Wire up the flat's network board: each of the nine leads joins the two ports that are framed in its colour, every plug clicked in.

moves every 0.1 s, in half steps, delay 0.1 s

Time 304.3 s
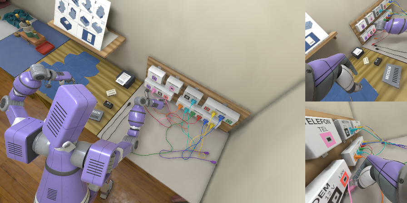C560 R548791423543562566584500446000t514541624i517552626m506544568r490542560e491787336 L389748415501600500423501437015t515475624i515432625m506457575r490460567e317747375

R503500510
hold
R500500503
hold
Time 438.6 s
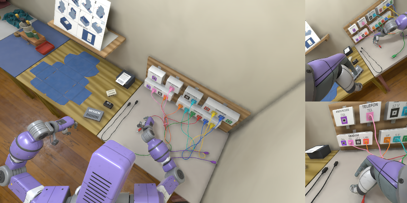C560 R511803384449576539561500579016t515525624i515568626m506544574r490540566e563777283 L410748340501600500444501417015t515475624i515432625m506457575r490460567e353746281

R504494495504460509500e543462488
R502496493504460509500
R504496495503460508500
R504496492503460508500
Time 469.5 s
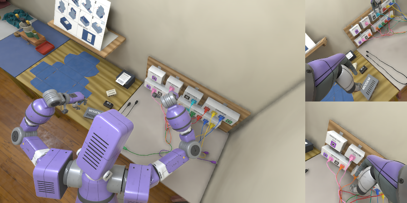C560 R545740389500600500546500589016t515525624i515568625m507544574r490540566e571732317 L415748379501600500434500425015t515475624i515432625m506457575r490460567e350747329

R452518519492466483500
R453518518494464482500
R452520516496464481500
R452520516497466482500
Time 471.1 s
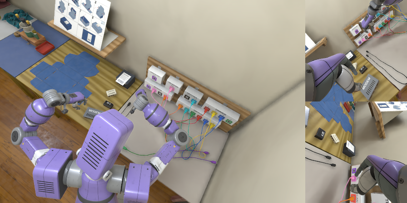C560 R511759404545586524453500588016t515525624i515568625m507544574r490540566e559738329 L415748379501600500434500425015t515475624i515432625m506457575r490460567e350746329

R468536514512466486500
R472536513512466486500
R474538512512464486500
R474540515513464488500
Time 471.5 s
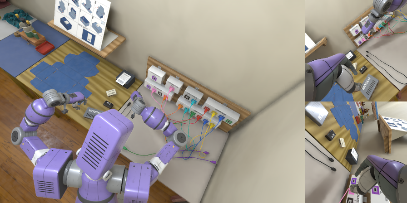C560 R503766408546577544430500571016t515525624i515568625m507544574r490540566e559743328 L415748379501600500434501425015t515475624i515432625m506457575r490460567e350746329

R472548516514466489500
R468560521516468491500
R468578527511476494500
R468594534505486496500e472542509
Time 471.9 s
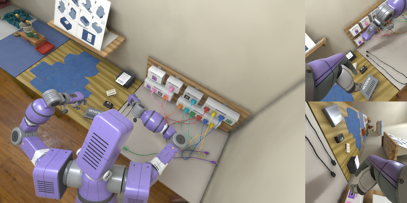C560 R498775411540569560417500555016t515525624i515568625m507544574r490540566e559748326 L415748379501600500434501425015t515475624i515432625m506457575r490460567e350746329

R478594531e470540510
R486586525e474538505
R496568518e480532500
R501548512e488522497
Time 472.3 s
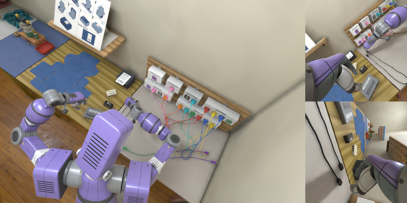C560 R493796418537568564413501550016t515525624i515568625m507544574r490540566e552757328 L415748379501600500434500425015t515475624i515432625m506457575r490460567e350746329

R502528506e495514496
Re499506498
hold
hold
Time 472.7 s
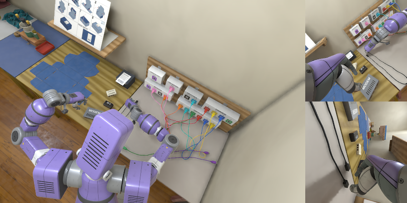C560 R493801419537568564413500550016t515525624i515568625m507544574r490540566e551759328 L415748379501600500434500425015t515475624i515432625m506457575r490460567e350747329

hold
R506506508497496502500
R513516518495494504500
R517526522494492505500
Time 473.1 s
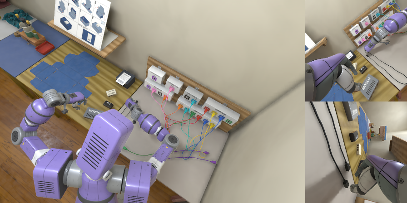C560 R494802421535569563412500548016t515525624i515568625m507544574r490540566e551758328 L415748379501600500434501425015t515475624i515432625m506457575r490460567e350747329

R515532524492492503500
R510530520
R508526514498498501500
R506520508
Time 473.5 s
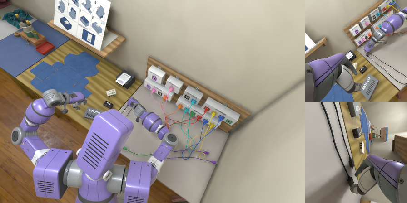C560 R496808425531572562410500545016t515525624i515568625m507544574r490540566e550758330 L415748379501600500434500425015t515475624i515432625m506457575r490460567e350747329

R505512506
hold
hold
hold
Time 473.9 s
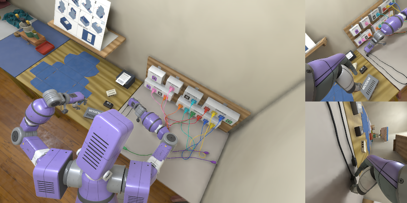C560 R497810426531572562410500545016t515525624i515568625m507544574r490540566e549758330 L415748379501600500434501425015t515475624i515432625m506457575r490460567e350747329

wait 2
R500504497500496500500
R502508496500494500500t500503500i500498500
R503506498500494500500t500505500i500496500
Ri500496500
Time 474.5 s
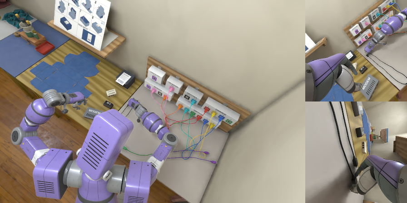C560 R497811425529572563409500542014t515526624i515567625m507544574r490540566e550758329 L415748379501600500434501425015t515475624i515432625m506457575r490460567e350747329

Rt500505500i500496500
Rt500504500i500496500
Rt500504500i500495500
Rt500504500i500495500
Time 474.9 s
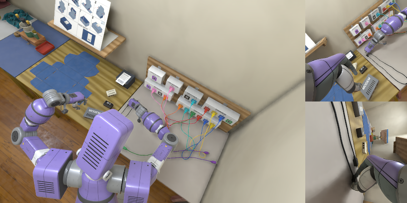C560 R497811425529572563409500541006t515532624i515562626m507544574r490540566e550758329 L415748379501600500434501425015t515475624i515432625m506457575r490460567e350747329

Rt500505500i500495500
Rt501504499i501496499
R500502500t501509496i502490496m500500498r500501498
Rt501513495i502487495m500500497r500500497
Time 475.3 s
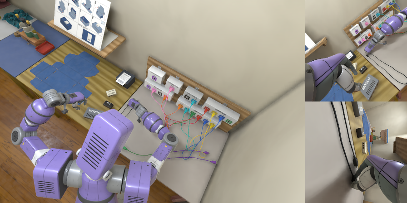C560 R497811425529572563409500541004t515533625i515561626m507544574r490540566e550758329 L415748379501600500434501425015t515475624i515432625m506457575r490460567e350747329

Rt501508497i501492497m500500497r500500497
Rt501506498i501494498m500500497r500500497
Rm500500497r500500497
Rm500500497r500500497
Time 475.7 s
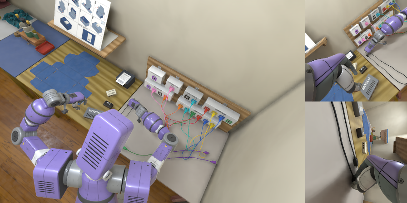C560 R497811425529572563409500541004t515533624i516560625m507544570r490540562e550758329 L415748379501600500434501425015t515475624i515432625m506457575r490460567e350747329

Rm500500497r500501497
hold
Rm500500497
R500500500r500501499
R500496500
R500488500
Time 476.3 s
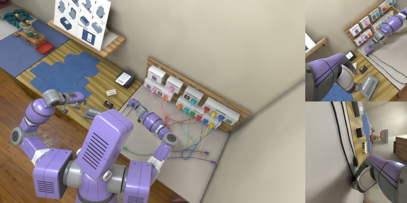C560 R497811425529572563409500541004t515533624i516560625m507544565r490542558e550758329 L415748379501600500434501425015t515475624i515432625m506457575r490460567e350747329

R500472500
R500460500
R498452501
R500454500
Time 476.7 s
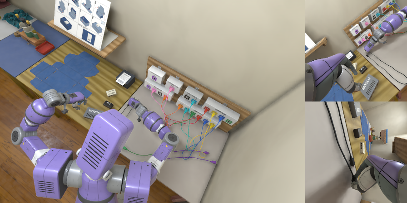C560 R497805425529572563409500541004t515533624i516560625m507544565r490542557e552755330 L415748379501600500434501425015t515475624i515432625m506457575r490460567e350747329

R500468500
hold
hold
hold
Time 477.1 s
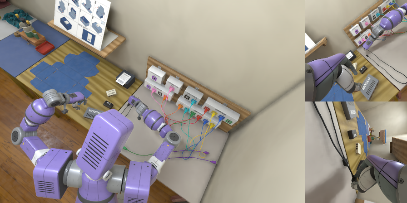C560 R497800425529572563409500541004t515533624i516560625m507544565r490542557e553753330 L415748379501600500434501425015t515475624i515432625m506457575r490460567e350747329

R505478496t501510497i501490497m500501499e510482500
R515456494500502500500t501511497r500501499
R541436484501504502500t501513496i502488496m500501498
R566434478500504503500t501511497i502489497
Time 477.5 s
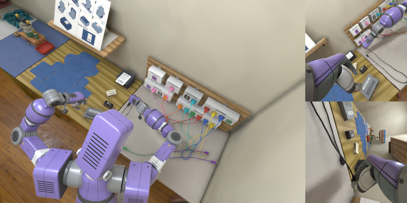C560 R501792424529572563409500542004t515534624i516560625m507545564r490543557e557748328 L415748379501600500434501425015t515475624i515432625m506457575r490460567e350747329

R589444478500504503500t501512497i502488496r500500499
R599462486501504502500t502515495i503485494
R606478501501506502500t502513496i502487495
R605492514501506502500t501511497i501490497
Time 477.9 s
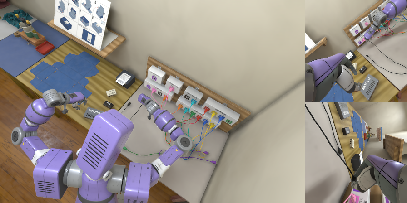C560 R520783421530572563411498545004t515534624i516559625m507545563r490543556e567742319 L415748379501600500434501425015t515475624i515432625m506457575r490460567e350747329

R592510529501506502500t502511497e510486490
R570524537501506502500
R541534534
R521538522
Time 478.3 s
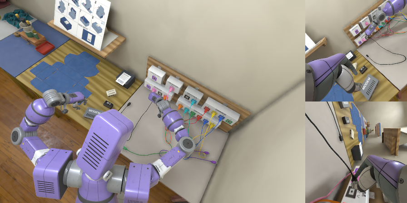C560 R535787427532572562413497548004t515534624i516560625m507545563r490543556e568741319 L415748379501600500434501425015t515475624i515432625m506457575r490460567e350746329

R508524511
hold
hold
hold
hold
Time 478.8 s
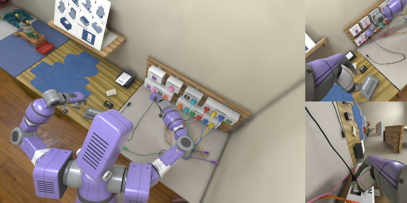C560 R536790429532572562413497549004t515534624i516560625m507545563r490543556e567742320 L415748379501600500434501425015t515475624i515432625m506457575r490460567e350746329

R502500503
R506500508
R507500510
R506500511
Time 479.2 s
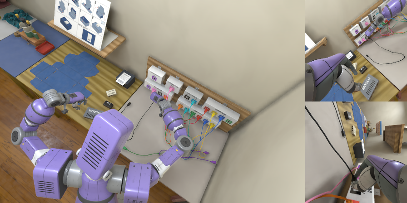C560 R537790430532572562413497549004t515534624i516560625m507545563r490543556e566742320 L415748379501600500434501425015t515475624i515432625m506457575r490460567e350746329

hold
hold
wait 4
R502500499
R504500502
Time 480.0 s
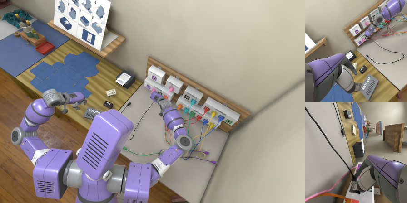C560 R538790431532572562413497549004t515534624i516560625m507545563r490543556e566742321 L415748379501600500434501425015t515475624i515432625m506457575r490460567e350746329

R504502505
R502502506
R504500505t501511497i502488496
R505500506
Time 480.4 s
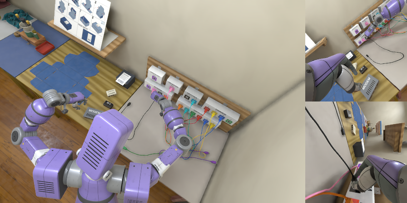C560 R539791432532572562413497549004t515534624i516560625m507545563r490543556e565742322 L415748379501600500434500425015t515475624i515432625m506457575r490460567e350746329

R504500505
R504500505t500512496i502487495
Rt501515495i503485494
Rt501518493i503483493
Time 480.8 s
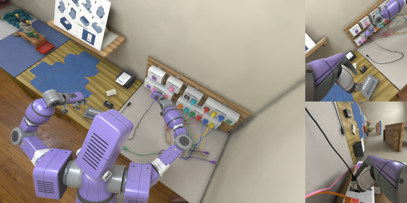C560 R539790432532572562413497548004t516534624i516559625m507545563r490543556e565742322 L415748379501600500434501425015t515475624i515432625m506457575r490460567e350746329

Rt501520492i503481492
Rt501523491i503478491
Rt502525490i505476489
hold
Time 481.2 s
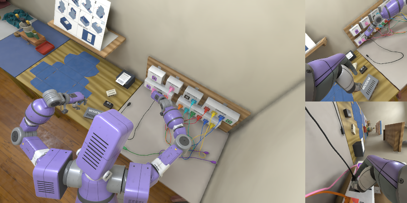C560 R539790432532572562413497548003t516534624i516559625m507545563r490543556e565742322 L415748379501600500434501425015t515475624i515432625m506457575r490460567e350746329

hold
R505500504t503529487i506472486
R509500506t502531486i506471485
R512500509i506470485
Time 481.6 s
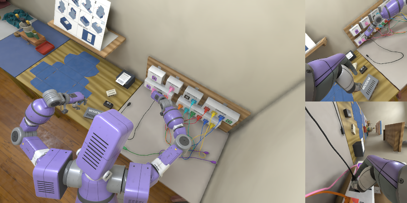C560 R539790432532572562413497548003t516535624i516559625m507545563r490543556e564742322 L415748379501600500434501425015t515475624i515432625m506457575r490460567e350746329

R513500510
R514500512
R514500512
hold
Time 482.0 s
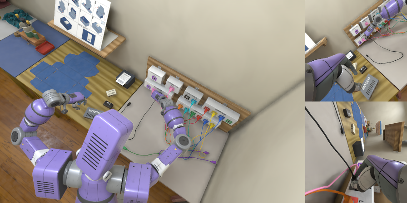C560 R540790433531572562412497548002t516535624i516559625m507545563r490543556e564743323 L415748379501600500434501425015t515475624i515432625m506457575r490460567e350746329

hold
hold
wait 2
R508502504t500516494i502484494
R503502500t499500500i500499500
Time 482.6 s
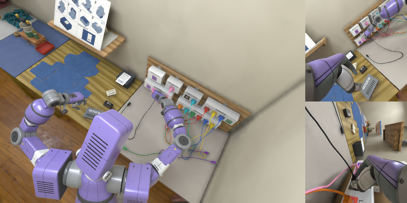C560 R540790433531572562412496548002t517535624i516559625m507545563r490543556e564743323 L415748379501600500434501425015t515475624i515432625m506457575r490460567e350746329

R503502500t500499500i500501500
R503502500t500499500i500501500
R499504496504504495500t500498500i500501500
R490506490507506492500t500498500i500502500e508494491
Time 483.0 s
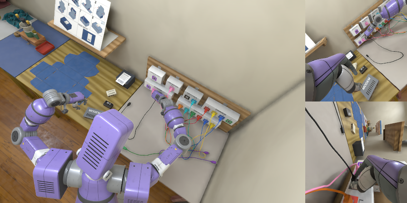C560 R540790433532571562413497549006t517533624i516562625m507545563r490543556e565742322 L415748379501600500434500425015t515475624i515432625m506457575r490460567e350746329

R485506486508506491500t500497500i500502500e508498491
R486504488508506491500t500498500e508508487
R488506487508506491500i500500499e505520486
R489504488510504493500t500499500i500501500m500499505r500498504e503522488
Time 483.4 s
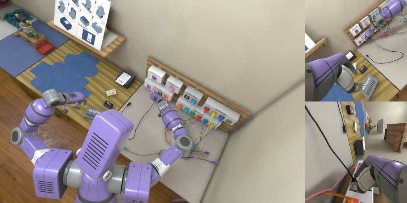C560 R538791430539565565415499553010t516530624i516564625m507545563r490543556e566744320 L415748379501600500434501425015t515475624i515432625m506457575r490460567e350746329

R492502493506504495500t499498500m500499506r500497506e501516492
R498502497503502498500m499500506r500497507
Ri499501500m499501504r500499506
Rm500500502
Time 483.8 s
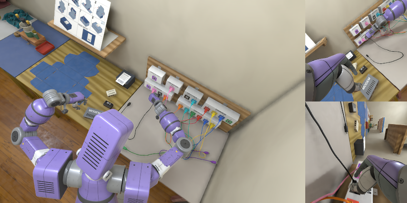C560 R536792429543562566416500554012t516528624i516565625m506545569r490540563e566746319 L415748379501600500434500425015t515475624i515432625m506457575r490460567e350746329

Rm500500502
Rm500500502
Rm500500502r500500501
Rm500500502
hold
R503502500
R504504499t499502500i500498500m500499501
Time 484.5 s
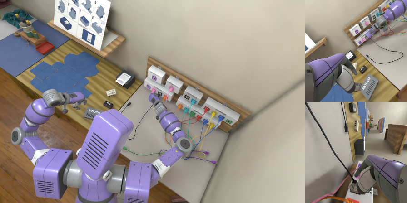C560 R537792429543562566416500554012t515528624i515566625m506544573r490540566e566746319 L415748379501600500434501425015t515475624i515432625m506457575r490460567e350746329

Rt499504500i500496500
R502502499i500496500
Rt500503500i500495500
Rt500503500i500495500
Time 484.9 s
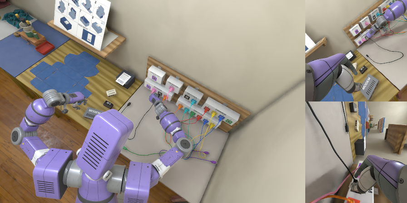C560 R537792429543562566416500554006t515532624i515562625m506543574r490540566e566746319 L415748379501600500434501425015t515475624i515432625m506457575r490460567e350746329

Rt500503500
Rt500501500i500499500
Rt501505499i501494498r500500499
Rt500501500i500499500r500501500
